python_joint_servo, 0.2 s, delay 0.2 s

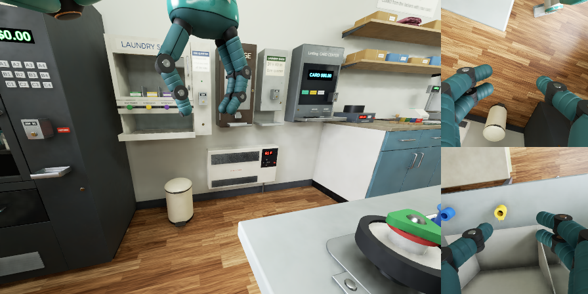R joints 94 118 -64 125 119 -99 -113, 269 -408 232, 1 0 -100, -82 57 -1, 49, tips 0 -34 146, 12 33 147, -12 33 147. L joints 94 87 -61 132 -66 93 -125, 310 242 186, 0 -1 -100, -97 23 -1, 50, tips 0 34 146, 12 -33 147, -12 -32 146. Torso joints 483. Base. Camera 172 68 185, 66 70 -28, 73 -68 0
right.servo_j([1.635, 2.065, -1.113, 2.180, 2.072, -1.725, -1.977])
right.gripper.move(0.049)
right.move_thumb(0.000, -0.034, 0.146)
right.move_index(0.012, 0.033, 0.147)
right.move_middle(-0.012, 0.033, 0.147)
left.servo_j([1.646, 1.521, -1.059, 2.301, -1.152, 1.631, -2.178])
left.gripper.move(0.050)
left.move_thumb(0.000, 0.034, 0.146)
left.move_index(0.012, -0.033, 0.147)
left.move_middle(-0.012, -0.032, 0.146)
torso.move(0.483)
base.move(0.000, 0.000, 0.000)

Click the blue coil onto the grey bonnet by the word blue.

right.servo_j([1.617, 2.046, -1.124, 2.158, 2.049, -1.707, -1.960])
right.gripper.move(0.050)
right.move_thumb(0.000, -0.035, 0.146)
left.servo_j([1.646, 1.520, -1.060, 2.300, -1.152, 1.631, -2.178])
left.move_middle(-0.012, -0.033, 0.146)
